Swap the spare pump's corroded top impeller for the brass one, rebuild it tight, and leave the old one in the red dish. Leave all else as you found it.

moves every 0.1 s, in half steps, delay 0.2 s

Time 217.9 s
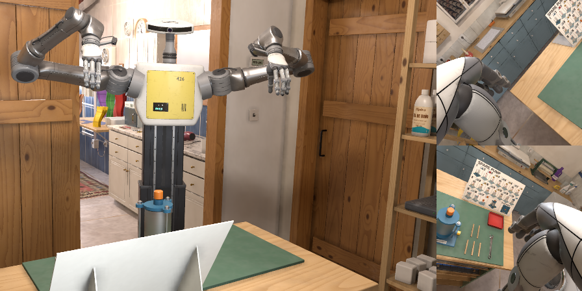C510 R386523670500600500524500403104t509490633i525612635m507613635r489613631e305510716 L550523697500600500476500597104t509510633i525388635m507387635r489387631e592495796

hold
L499496506
hold
hold
hold
B502497503
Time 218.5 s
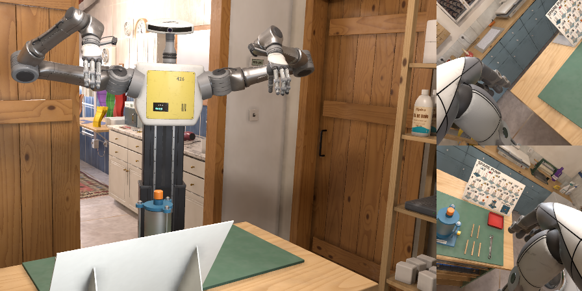C510 R386523670500600500524500403104t509490633i525612635m507613635r489613631e305510716 L550523698500600500476500597104t509510633i525388635m507387635r489387631e592495796

B507490510
L498498502 B514479521
B521467533
B527458542
B532452549
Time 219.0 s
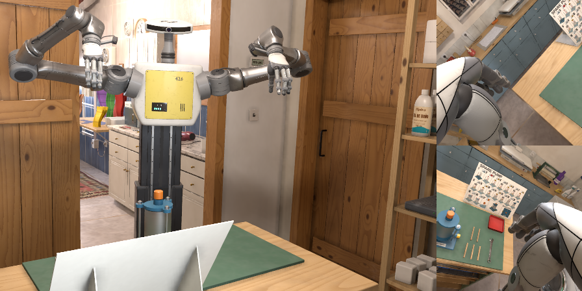C510 R389522664500600500528500404104t509490633i525612635m507613635r489613631e304510708 L551523699500600500472500596104t509510633i525388635m507387635r489387631e588495797

B535448553
B537446555
B536447554
B533451550
B529458543
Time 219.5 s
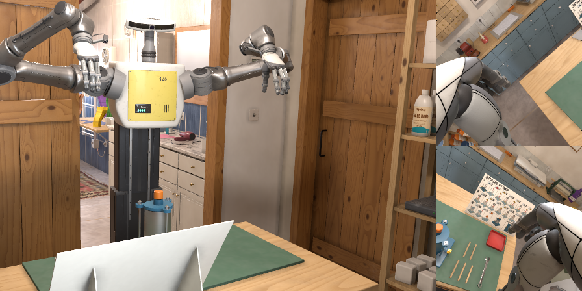C510 R393523632500600500545500411104t509490633i525612635m507613635r489613631e304510663 L547523695500600500455500589104t509510633i525388635m507387635r489387631e568495800

B523466534
B515476524
B508487513
hold
hold
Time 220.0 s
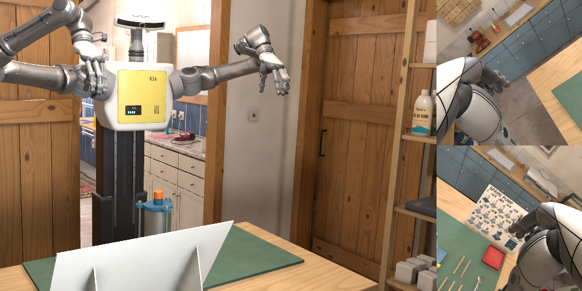C510 R402524611500600501556501417104t509490633i525612635m507613635r489613631e310510627 L546523693500600501444500583104t509510633i525388635m507387635r489387631e551494802

hold
hold
hold
hold
hold
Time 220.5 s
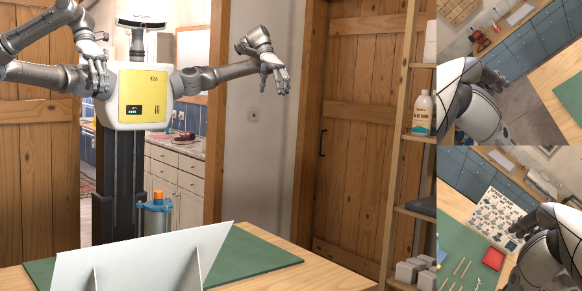C510 R403523612500600500556500417104t509490633i525612635m507613635r489613631e310510626 L546523695500600500444500583104t509510633i525388635m507387635r489387631e551495801

hold
hold
hold
E499504
E492522
